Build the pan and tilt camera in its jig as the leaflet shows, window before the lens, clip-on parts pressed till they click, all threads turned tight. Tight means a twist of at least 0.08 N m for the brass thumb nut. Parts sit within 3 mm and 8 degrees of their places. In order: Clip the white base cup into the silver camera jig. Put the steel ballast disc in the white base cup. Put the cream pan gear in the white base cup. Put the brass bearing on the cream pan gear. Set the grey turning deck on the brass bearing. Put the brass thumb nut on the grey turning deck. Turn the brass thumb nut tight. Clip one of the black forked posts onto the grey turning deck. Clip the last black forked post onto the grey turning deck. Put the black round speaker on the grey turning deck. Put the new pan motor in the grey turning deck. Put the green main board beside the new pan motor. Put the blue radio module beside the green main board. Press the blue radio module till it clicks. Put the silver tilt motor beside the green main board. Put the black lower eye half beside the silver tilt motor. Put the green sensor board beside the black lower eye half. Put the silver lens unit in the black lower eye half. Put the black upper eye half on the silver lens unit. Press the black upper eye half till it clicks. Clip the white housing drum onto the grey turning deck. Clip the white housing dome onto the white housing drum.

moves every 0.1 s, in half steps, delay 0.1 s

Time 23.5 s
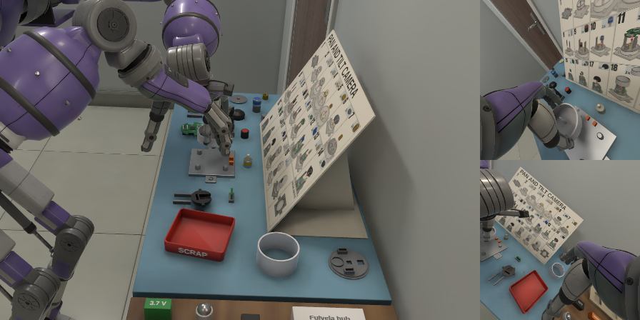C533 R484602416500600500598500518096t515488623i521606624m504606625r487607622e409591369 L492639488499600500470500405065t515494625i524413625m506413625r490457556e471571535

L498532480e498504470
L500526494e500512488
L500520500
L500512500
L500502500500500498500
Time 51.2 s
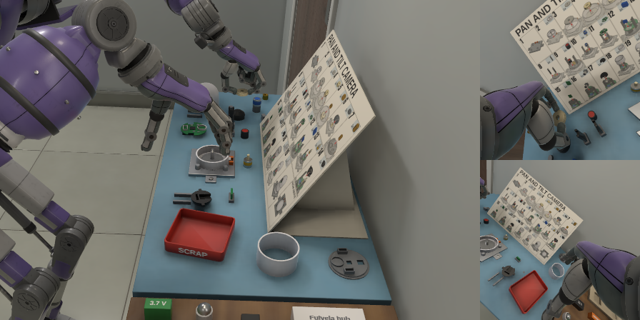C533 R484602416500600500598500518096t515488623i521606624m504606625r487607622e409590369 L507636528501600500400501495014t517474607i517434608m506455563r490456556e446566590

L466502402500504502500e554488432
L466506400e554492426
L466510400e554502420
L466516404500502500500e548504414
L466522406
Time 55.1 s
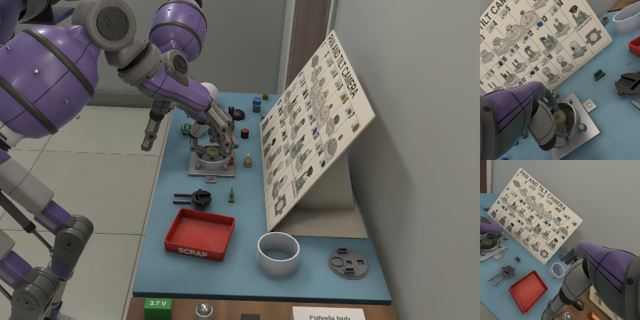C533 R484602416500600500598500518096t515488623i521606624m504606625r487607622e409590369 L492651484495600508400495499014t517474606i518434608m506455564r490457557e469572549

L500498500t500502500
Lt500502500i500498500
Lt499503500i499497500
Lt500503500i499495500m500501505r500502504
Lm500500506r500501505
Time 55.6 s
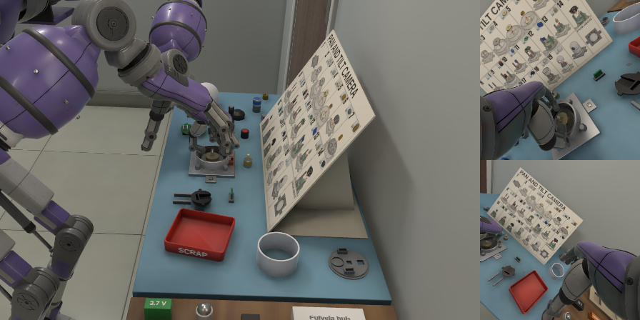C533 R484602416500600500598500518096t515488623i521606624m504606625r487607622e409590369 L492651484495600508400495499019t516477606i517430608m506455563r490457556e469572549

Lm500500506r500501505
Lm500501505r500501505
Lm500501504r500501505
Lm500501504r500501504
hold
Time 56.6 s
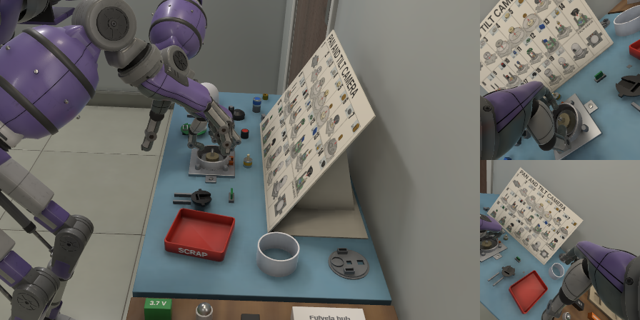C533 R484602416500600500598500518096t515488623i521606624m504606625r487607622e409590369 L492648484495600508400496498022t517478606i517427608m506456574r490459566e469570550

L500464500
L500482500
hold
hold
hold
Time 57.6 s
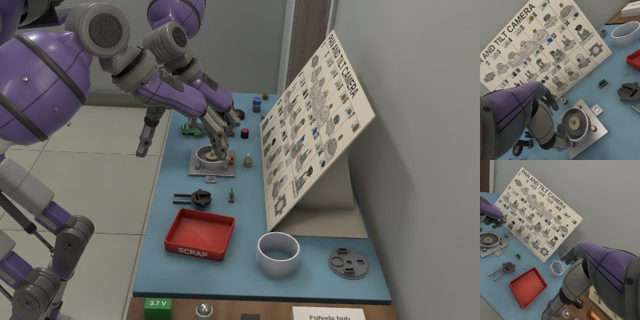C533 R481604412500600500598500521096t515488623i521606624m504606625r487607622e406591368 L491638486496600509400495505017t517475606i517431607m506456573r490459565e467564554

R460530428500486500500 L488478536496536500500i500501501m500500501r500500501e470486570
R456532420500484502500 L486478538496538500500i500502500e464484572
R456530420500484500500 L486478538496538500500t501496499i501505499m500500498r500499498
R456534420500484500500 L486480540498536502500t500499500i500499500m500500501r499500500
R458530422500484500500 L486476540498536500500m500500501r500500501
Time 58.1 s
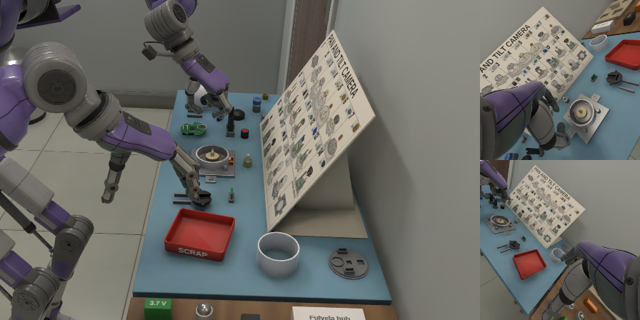C533 R471611393500600500594500534096t515488623i521606624m504606625r487607622e384585361 L488632495499600506407496536012t517473606i518435607m506456573r490459565e459561572

R464528432500486502500 L486478538496536500500
R472526446500490500500 L488478538496536502500
R482526466498494500500 L488478538496538502500
R490526484 L488478536496538500500
L488478538496538500500
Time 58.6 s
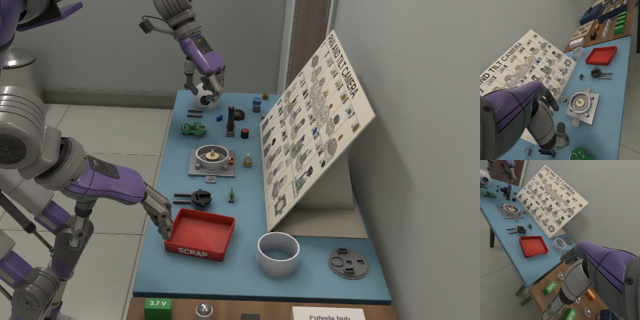C533 R464618379500600499591500542096t515488623i521606624m504606625r487607622e370573360 L484626505500600503424498565015t517474606i517432607m506456574r490460566e446561588

R500506498 L488478536498536502500
R500500500 L490480532498530500500
L492484524498524500500
L492488518498520500500
L494492514498514500500
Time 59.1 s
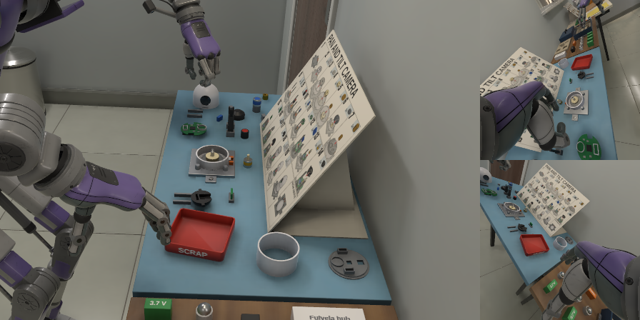C533 R464620379500600499591500542096t515488623i521606624m504606625r487607622e369573360 L481621512501600500444500583015t517474606i517431607m506456574r490460566e435563598

L498496510500508500500
L500498506500506502500
L500498502
hold
hold
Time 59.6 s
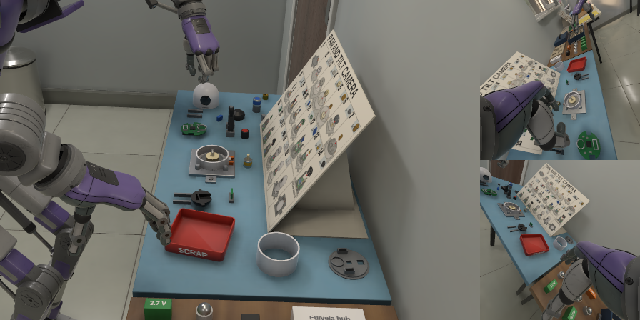C533 R464620379500600499591500542096t515488623i521606624m504606625r487607622e369573360 L481620514500600500450500586015t517474606i517431607m506456574r490460566e432564600

B500501500
B502506500
B504512500
B506519500
B508525501
B509530501
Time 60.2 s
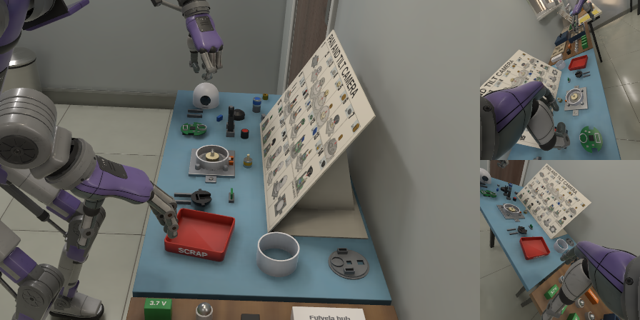C533 R466620384500600499591500542096t515488623i521606624m504606625r487607622e371573364 L483620519500600500450500586015t517474606i517431607m506456574r490460566e434564603

B510533501
B511535500
B512537500
B511536500
B511535501
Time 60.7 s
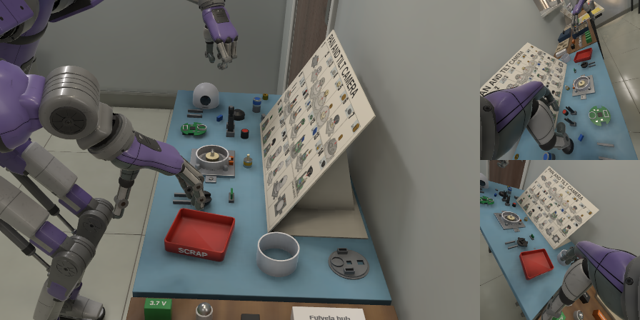C533 R475620401500600499590500543096t515488623i521606624m504606625r487607622e380573380 L492620536500600500449500586015t517474606i517431607m506456574r490460566e442564620

B510532501
B509529501
B507523500
B505517500
B503510500
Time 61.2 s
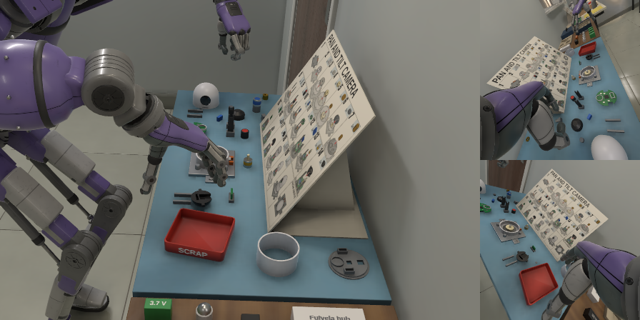C533 R482620416500600499590500543096t515488623i521606624m504606625r487607622e388573395 L499620551500600499449501586015t517474606i517431607m506456574r490460566e450564635

hold
hold
L502500498
L512504500500502498500
L524510504500506498500
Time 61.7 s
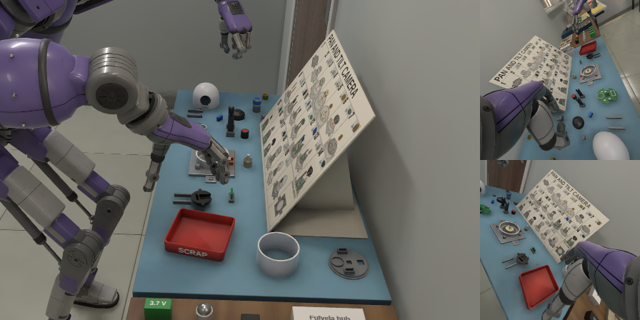C533 R483620417500600499590500543096t515488623i521606624m504606625r487607622e389573397 L500620552500600500449500586015t517474606i517431607m506456574r490460566e451564637

L544520506502510496500
L562526506502512494500
L578534507504514490500
L588538509504516490500
L592538509504518490500e548510462
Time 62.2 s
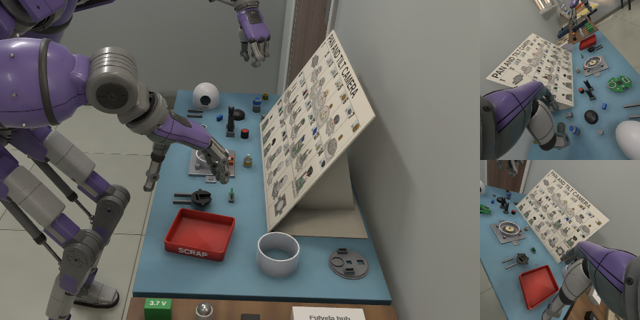C533 R483620417500600499590500543096t515488623i521606624m504606625r487607622e389573397 L515626553505600501459501591015t517474606i517431607m506456574r490460566e457565633

L594538509502518488500e548514458
L594538509502520488500e546522456
L594540511504520488500e550534450
L596540511504518488500e550538444
L594540511504518488500e548542438
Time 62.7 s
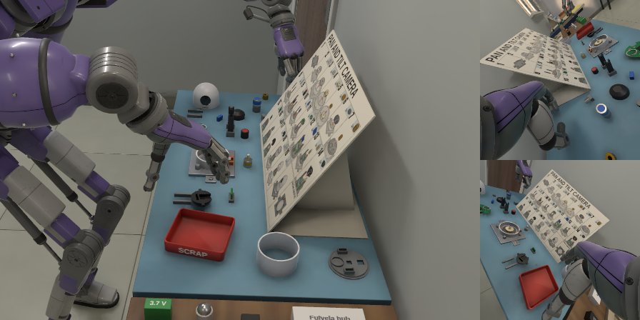C533 R483620417500600499590500543096t515488623i521606624m504606625r487607622e389573397 L539637556514599502475501597015t517474606i517431607m506456574r490460566e470570622

L596538511504518488500e548544426
L590540509504518488500e545548418
L572542506504514490500e539544420
L552544506504510492500e528540428
L528536504
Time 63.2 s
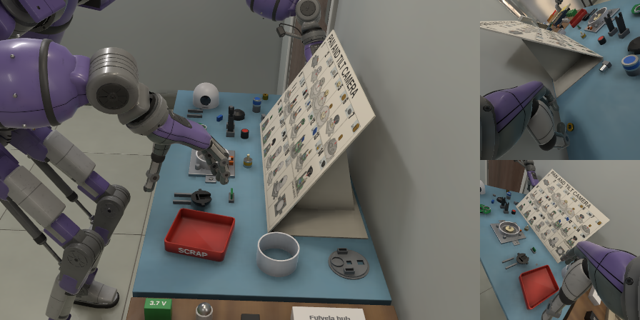C533 R483620417500600499590500543096t515488623i521606624m504606625r487607622e389573397 L561647558523597502489500599015t517474606i517431607m506456574r490460566e482582602

L510532502500502498500
L502524502
L500516500
hold
hold
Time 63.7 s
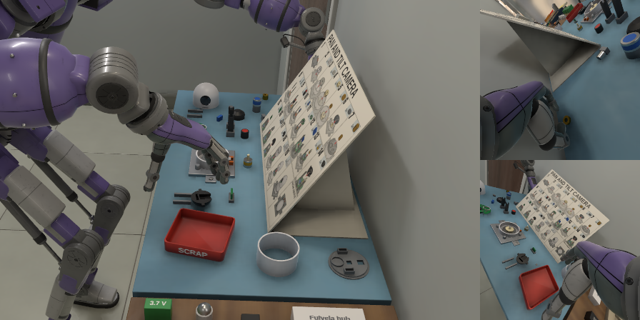C533 R483620417500600499590500543096t515488623i521606624m504606625r487607622e389573397 L564654558524597502491500600015t517474606i517431607m506456574r490460566e484588595

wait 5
L500500502
hold
hold
hold
L500512500
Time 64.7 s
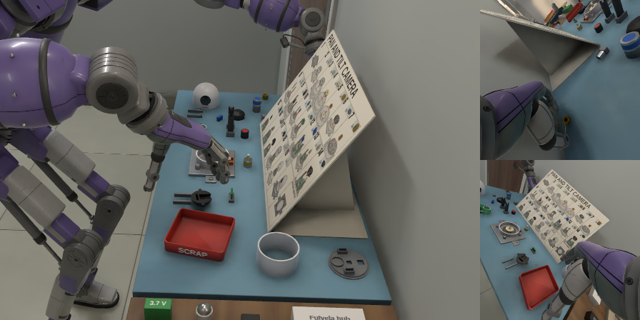C533 R483620417500600499590500543096t515488623i521606624m504606625r487607622e389573397 L564654559524597502491500600015t517474606i517431607m506456574r490460566e484588595

L500522502
L500524500
L502518500
L500512500
L500510502
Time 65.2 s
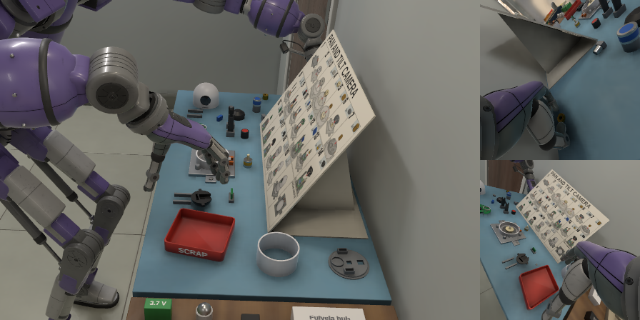C533 R483620417500600499590500543096t515488623i521606624m504606625r487607622e389573397 L564658559524597502491500600015t517474606i517431607m506456574r490460566e484590593

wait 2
Li500500501
hold
Lt500497500i500502501
Lt500495500i500505500
hold
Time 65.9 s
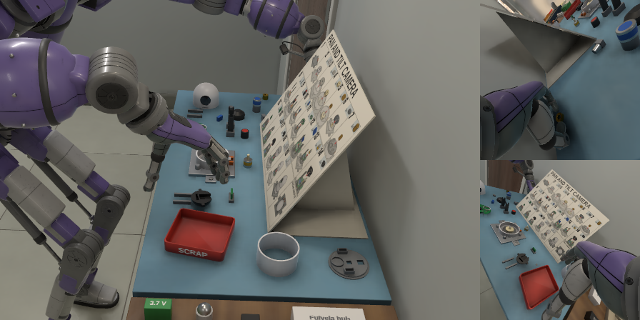C533 R483620417500600499590500543096t515488623i521606624m504606625r487607622e389573397 L564659559524597502491500600013t517472606i517433608m506456574r490460566e484591592

Li501505500
Li500505500
Lt500499500
Lt500498500i500504500
Lt501500500i500501500r500500499
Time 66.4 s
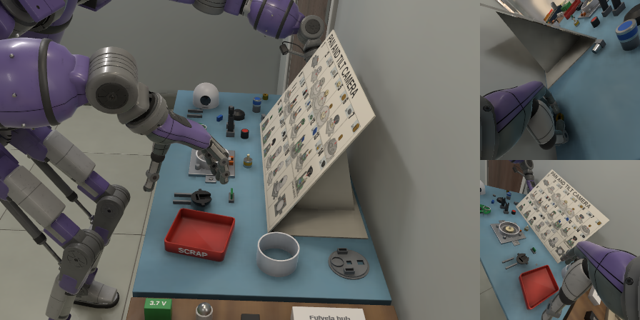C533 R483620417500600499590500543096t515488623i521606624m504606625r487607622e389573397 L564659559524597502491500600006t517469606i518439607m506456574r490460566e484591592

Lt501498498i501502498m500500498r500500497
Lm500500497
Lt500496499i500504499m500500497r500500497
Lt500498500m500500497r500500497
Li500503500m500500497r500500497
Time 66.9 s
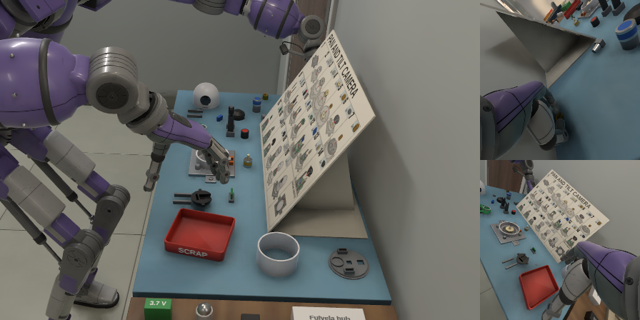C533 R483620417500600499590500543096t515488623i521606624m504606625r487607622e389573397 L564659559524597502491500600005t517468606i518439607m506456571r490459563e484591592

Lt500498499i500504499m500500497r500500497
Lt500497498i501504498m500500497r500499498
Lt500496498i501505498m500500497r500499498
L500498500t500495498i501506498m500500497r500499498
L500494500i501506497m500500497r500499498
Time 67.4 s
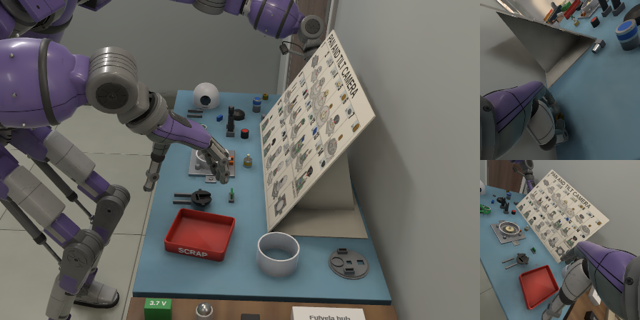C533 R483620417500600499590500543096t515488623i521606624m504606625r487607622e389573397 L564659559524597502491500600005t517468606i518440608m506456566r490458559e484591592

L500488500m500499498r500499498
L500484500i501506497m500499498
L500478500t501494497
L498468500
L486454496500496500500e490460546
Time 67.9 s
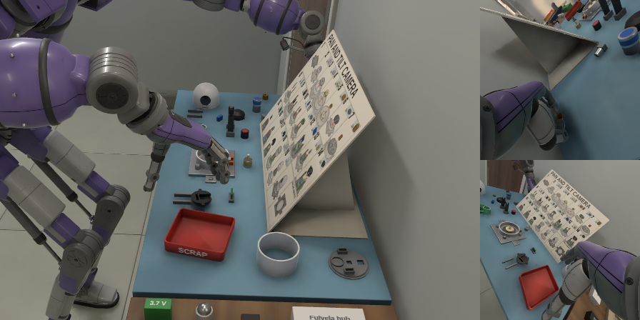C533 R483620417500600499590500543096t515488623i521606624m504606625r487607622e389573397 L563655559524597502491500600005t517468607i518440608m506455563r490457557e484589594

L468448494500492500500
L440456492500486500500
L420474489500482500500
L406484485500480500500
L398484479500478500500e454446566
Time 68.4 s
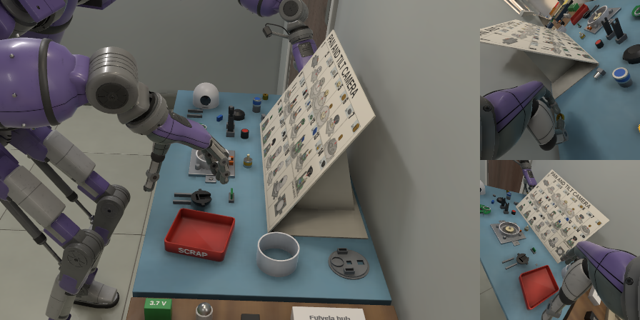C533 R483620417500600499590500543096t515488623i521606624m504606625r487607622e389573397 L548645557524597506478499598005t518468607i518440608m506455563r490457556e475576616

L392482479498478502500e456440554
L388482479498478502500e456458548
L390484479498476502500e458486546
L388486479500474502500
L402482469500474502500
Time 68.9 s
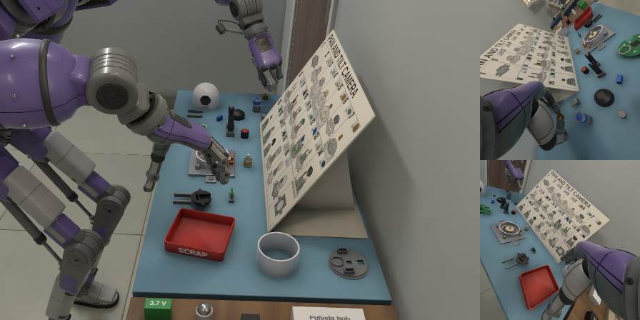C533 R483620417500600499590500543096t515488623i521606624m504606625r487607622e389573397 L523641553523597510460500592005t518468607i518440608m506455563r490457556e465567626

L416480451500474502500
L444482428498474502500
L473486404500474500500
L491492390500474500500e585496401
L499496388500476500500e581496383
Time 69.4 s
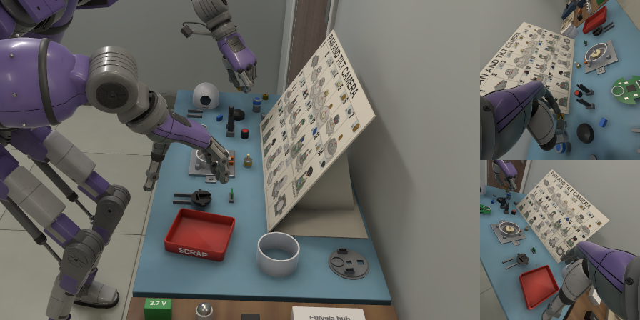C533 R483620417500600499590500543096t515488623i521606624m504606625r487607622e389573397 L507636536520597515440500580005t518468607i518440608m506455563r490457556e469569622

L499498386498476500500e571498376
L497502390500476500500
L497520402500478500500
L498552424500484500500
L500572456498490500500
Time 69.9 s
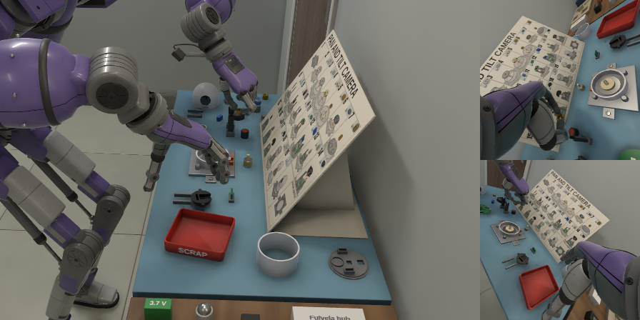C533 R483620417500600499590500543096t515488623i521606624m504606625r487607622e389573397 L507641507515597519424499565005t518468607i518440608m506455563r490457556e487572587

L500574480e504548468
L500562496e500534486
L500546502
L500532502
L500522500
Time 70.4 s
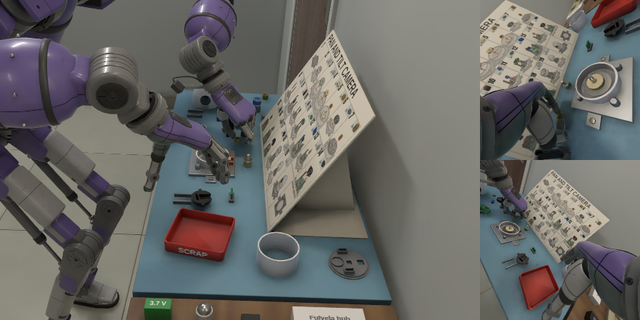C533 R483620417500600499590500543096t515488623i521606624m504606625r487607622e389573397 L507655505515597519423500564005t518468607i518440608m506455563r490457556e488581582

L500512500
hold
hold
hold
L500502500
L500506500
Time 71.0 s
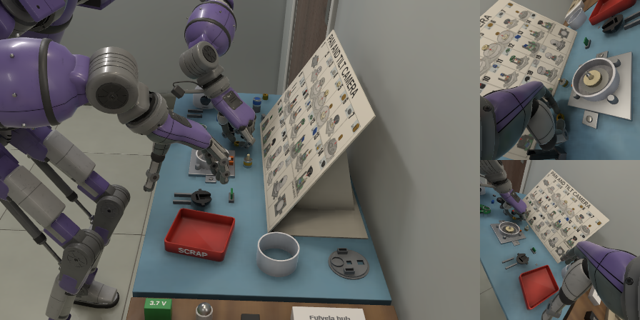C533 R483620417500600499590500543096t515488623i521606624m504606625r487607622e389573397 L507657505515597519423500564005t518468607i518440608m506455563r490457556e488583582

L500508500
L500510500
hold
L500504500
L500500500t499495497r500499499
